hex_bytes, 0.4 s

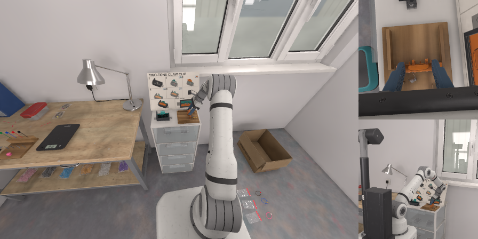R 82 616 716, -46 89 -4, -8 0 100, 47. Camera 1551, 0 70 71, 100 0 0

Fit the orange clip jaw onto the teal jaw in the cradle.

8058048038008008009A3
